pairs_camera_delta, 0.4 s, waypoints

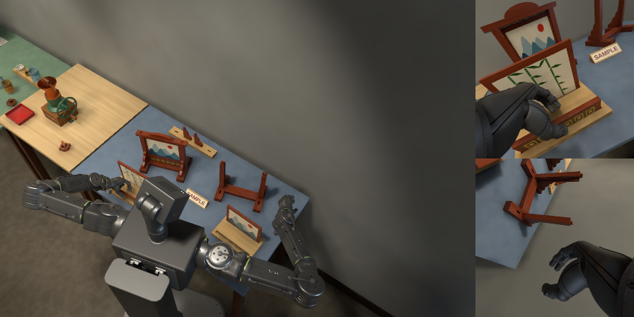R 237 203 1711, 65 11 75, -46 -72 51, 31, tips 12 17 104, 20 61 105, 5 61 105, -8 34 56, -18 32 50. L -538 163 1905, 26 70 66, -52 68 -52, 30, tips 13 -18 105, 20 -60 106, 5 -61 105, -9 -34 55, -18 -32 50. Base. Camera 2523, 4 -59 -81

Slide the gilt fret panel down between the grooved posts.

R: position x=+0 y=+0 z=+0 rotation rx=+0.0 ry=-0.1 rz=+0.1 grip=-1 thumb thumb_x=+0 thumb_y=+0 thumb_z=+0 index index_x=+0 index_y=-1 index_z=+0 middle middle_x=+0 middle_y=+0 middle_z=+0 ring ring_x=+0 ring_y=+0 ring_z=+0 little little_x=+0 little_y=+0 little_z=+0 | L: position x=+3 y=+16 z=+20 rotation rx=+0.1 ry=+0.0 rz=+0.0 grip=+1 thumb thumb_x=+0 thumb_y=+0 thumb_z=+0 index index_x=+0 index_y=+0 index_z=+0 middle middle_x=+0 middle_y=-1 middle_z=+0 ring ring_x=+0 ring_y=+0 ring_z=+0 little little_x=+1 little_y=+0 little_z=+0
